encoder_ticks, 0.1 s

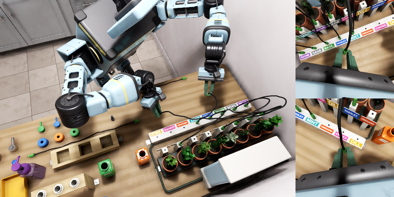R joints 146 38 -110 129 74 -78 81, 479 -151 993, 52 -5 -85, 17 -97 16, 13. L joints 139 33 -100 96 95 -62 3, 597 84 1040, 38 -32 -87, -85 -50 -19, 13. Torso joints 388. Base. Camera 684 -471 1833, -31 36 -88, 73 68 2
3710,2483,801,3521,2887,1157,2964,13,3624,2420,908,3141,3127,1343,2081,13,388,0,0,2048

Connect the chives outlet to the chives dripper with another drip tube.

3685,2445,788,3508,2803,1143,3092,0,3630,2377,899,3169,3055,1389,2260,0,388,0,0,2048
